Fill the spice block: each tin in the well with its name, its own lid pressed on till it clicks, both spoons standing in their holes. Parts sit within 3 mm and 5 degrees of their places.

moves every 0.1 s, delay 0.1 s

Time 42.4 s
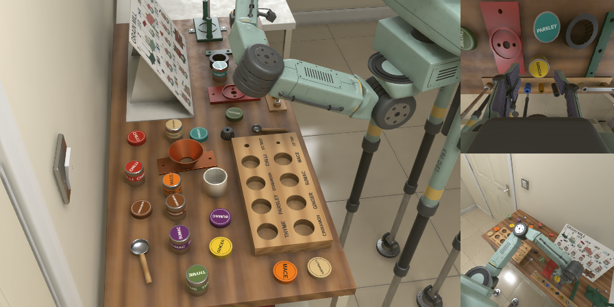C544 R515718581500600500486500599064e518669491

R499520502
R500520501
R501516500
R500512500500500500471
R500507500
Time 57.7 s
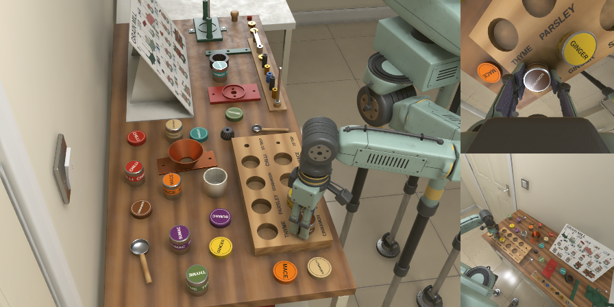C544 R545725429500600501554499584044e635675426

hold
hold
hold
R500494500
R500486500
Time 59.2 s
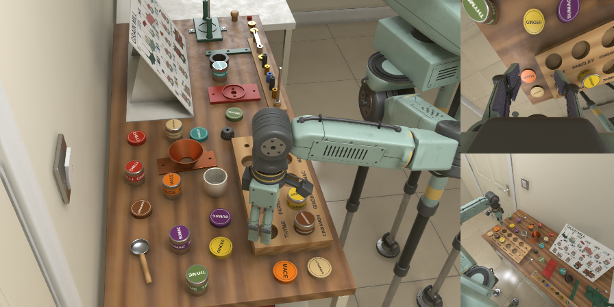C544 R516708413501600501523499597064e602664423

R461503478499483501500e460502501
R460505476499484500500e456505503
R460508475499486500500e454508504
R460511476499489501500e454511506
R467514481499492501500e462512506
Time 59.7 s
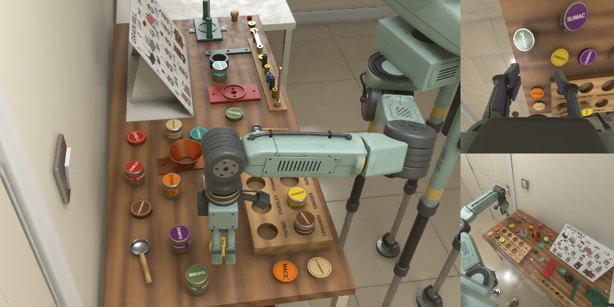C544 R495710401501600501494499600064e578667425

R476518486499494500500
R487518492499496500500
R495514497
R499509499499500501500
hold
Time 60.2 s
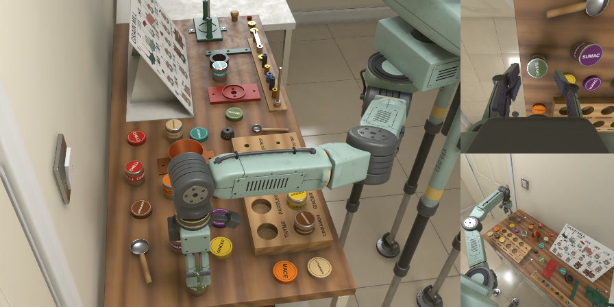C544 R486718396500600501487499599064e570672426

hold
hold
R500507500
R499515500
R499519500
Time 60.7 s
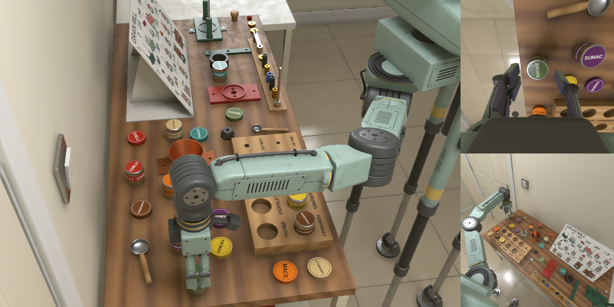C544 R486720396500600500487500599064e570673425

R500518500
R501515500e503503498
R500511500500500500471
R500506500
R500504500
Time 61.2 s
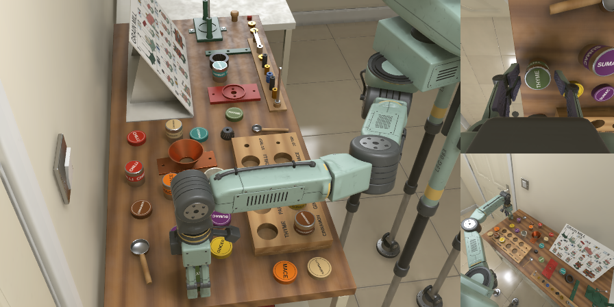C544 R486728396500600500487500599061e571676424

hold
hold
hold
R500491501
R503482503
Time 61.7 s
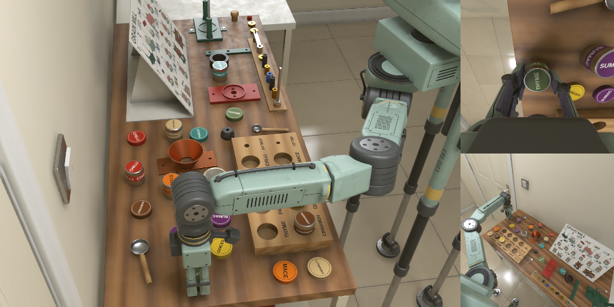C544 R486728396500600500487500599045e571676424

R512475510
R523473518502500500500
R532476526504500501500e539482496
R538482530505500501500e545484496
R541486533505500500500e547489497
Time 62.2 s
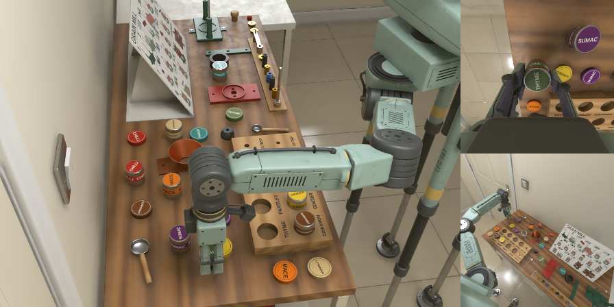C544 R497716405499600503487497599044e588667423

R541490533506500500500e545493499
R542494534506500500500e545495501
R539497532505500500500e541497503
R533503527
R524508520502500499500
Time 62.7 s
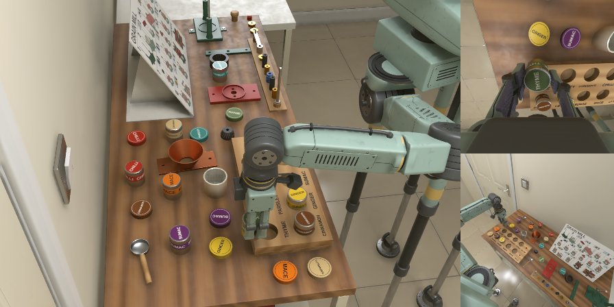C544 R519712422497599510487490599044e611665423

R513512511502500499500
R504512503
R501508500
R500503500
hold
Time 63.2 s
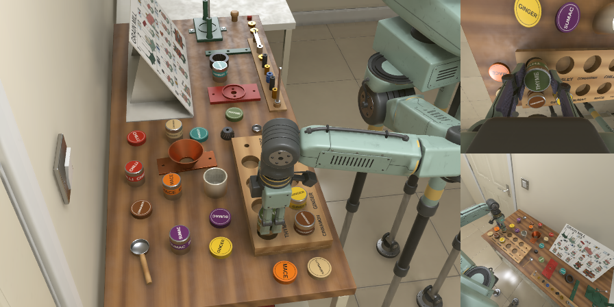C544 R524717426498599512487488598044e615667423

hold
R500501500
R501503500
R501505499
R500505499
R500504499
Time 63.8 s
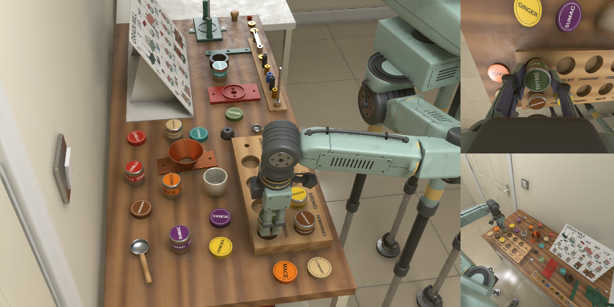C544 R524719426498599512487488598044e615668422

R500502498
R501501497
R501501498498500500500
R500502501495500500500e500499500
R499503503493500499500e498501499
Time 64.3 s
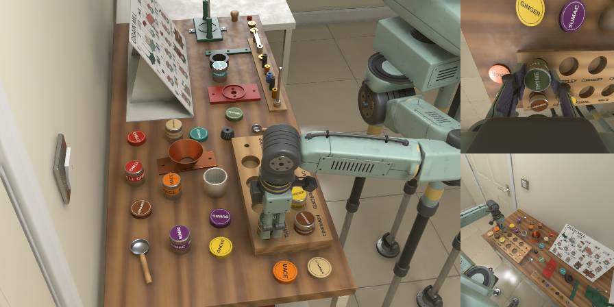C544 R524720425498600510487490599044e615668422

R499505503493500499500
R499506502495500499500e498502499
R500504501e498502499
R500505501499500500500e499503499
R500506501
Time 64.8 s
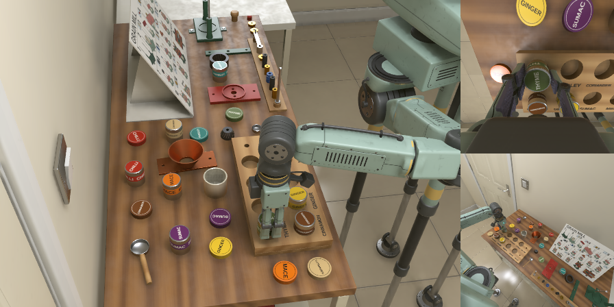C544 R524722426500600501487499599044e614669422

R500506501
R500505500
R500504500
hold
hold
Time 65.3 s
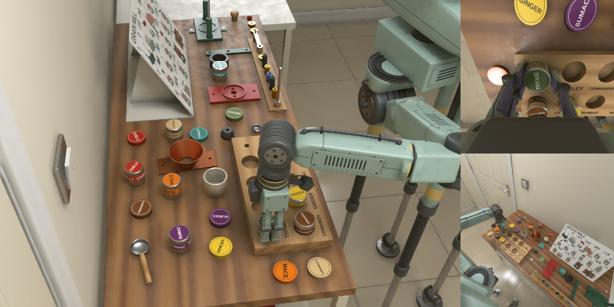C544 R524725427499600500487500599044e615671421

R500500500500500500510
hold
hold
hold
R500497500
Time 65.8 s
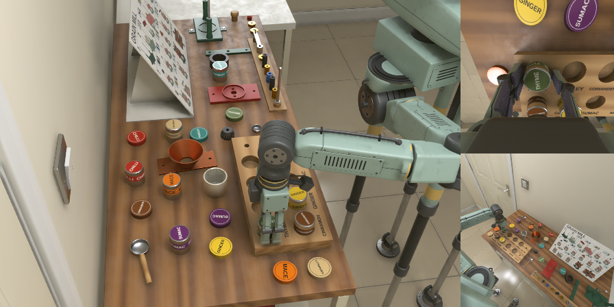C544 R524725427499600500487500599054e615671422

R500490500
R499481500
R495473499e493486504
R486471498500500500510
R471476497
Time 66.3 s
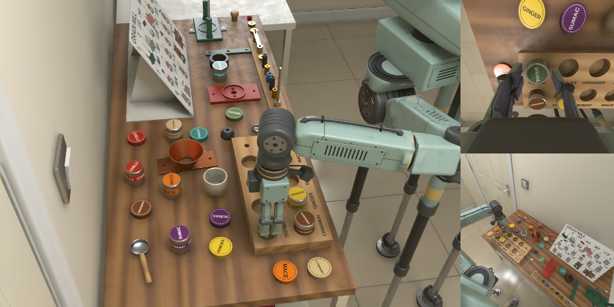C544 R521714426499600500486500599054e611666423

R458485496
R452493495e451496502
R451497495e450498504
R452501495e451502505
R452504494e452505507
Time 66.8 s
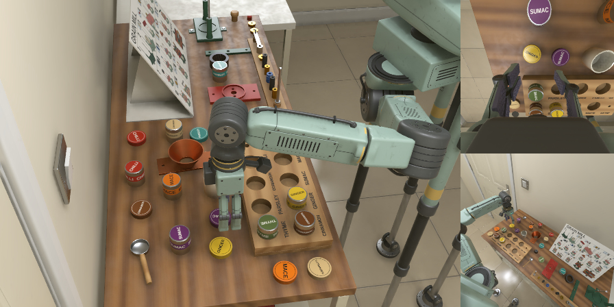C544 R496710424500600501487499599064e585665424

R454507494e454507509
R458510495e459508510
R467513496
R477514497
R489513498
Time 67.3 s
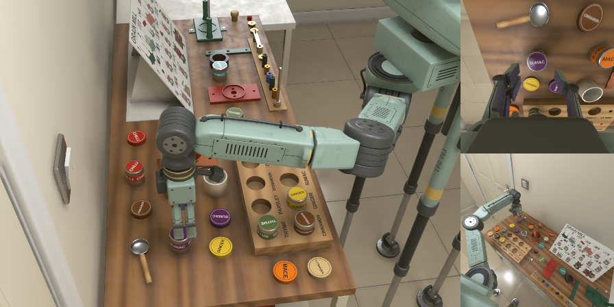C544 R476715422500600501487499599064e565669429

R497511499
hold
hold
hold
R500507500500500499500
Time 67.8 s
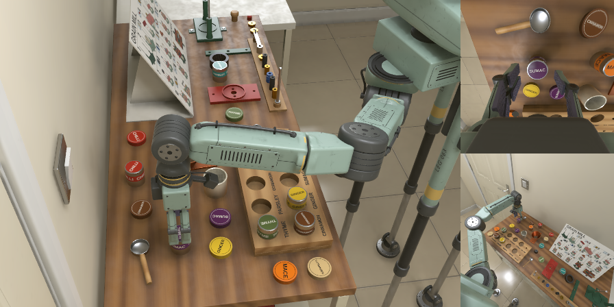C544 R475718422499600500487500599064e565671429

R500515500
R500519500
R500518500
R500515500e502503498
R500511500500500500471
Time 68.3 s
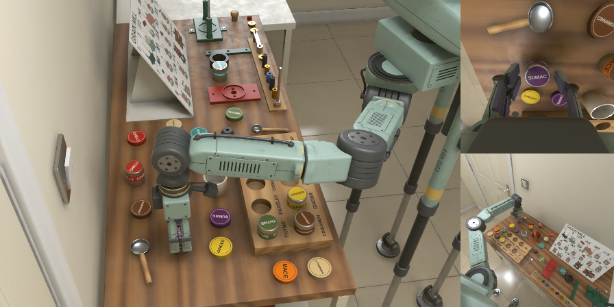C544 R475727422500600500486500599064e565675427

R500506500
R500503500
hold
hold
hold
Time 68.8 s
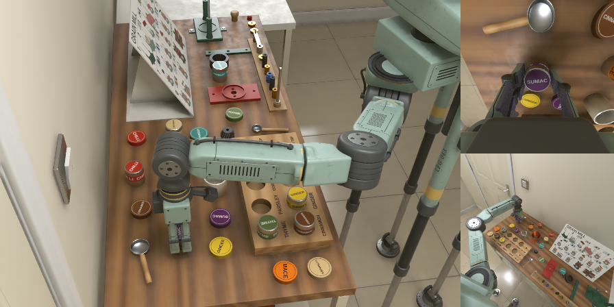C544 R475729422500600500487500599045e565675427

R500492500
R502482501
R510474507
R520472514
R530474521501500500500e530482496
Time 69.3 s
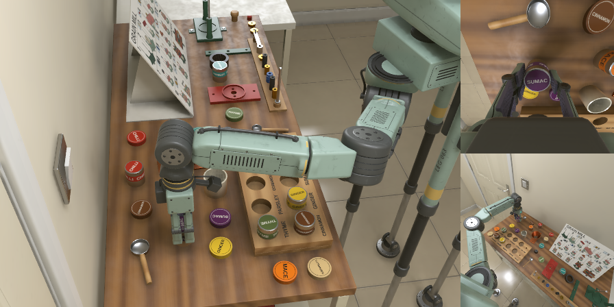C544 R480719425500600500486500599044e569671427

R537478525502500500500e537483495
R540484528503500500500e539488494
R542487530504500500500e540490495
R543490530504500499500e539491497
R544492530504500499500e537504494
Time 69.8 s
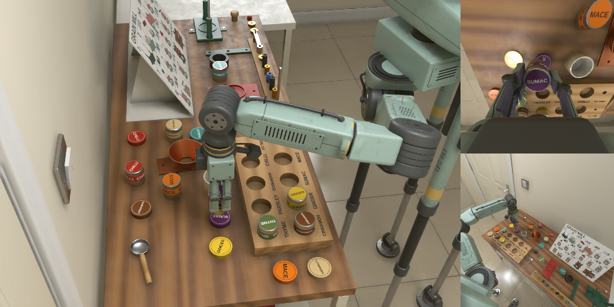C544 R501710440499600504487496599044e591663424

R543495530504500500500e533515491
R543497530504500500500e534512494
R544498530504501499500e534505499
R543500530504500499500e535504501
R542504529e533505502
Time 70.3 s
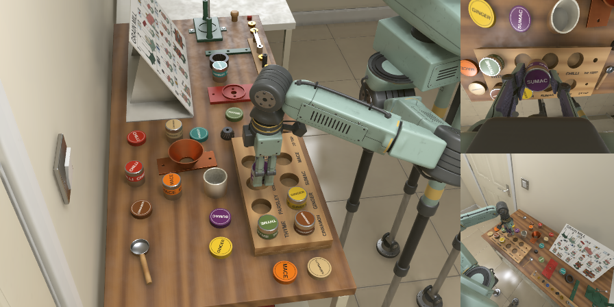C544 R525709456498600509487491599044e610667422

R539508527503500500500e531508502
R531513522e525511501
R521517515e517511500
R510517507e508509499
R503513502e502505499
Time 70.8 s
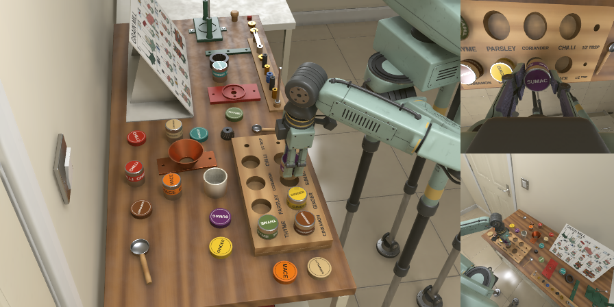C544 R540716465498599511487489598044e622672422

R500507501
R500502500
hold
hold
R500501500
R500503499
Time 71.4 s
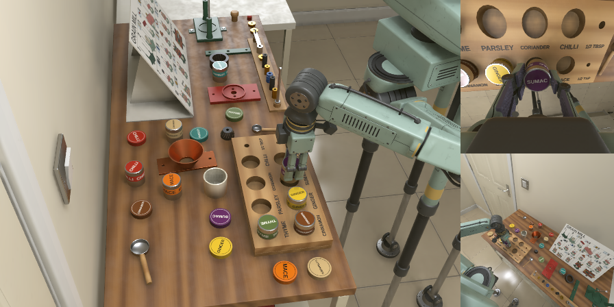C544 R540718465498599512487488598044e623673422

R500504499501500499500
R500504500
R500503499
R500502497
R500501498498500500500
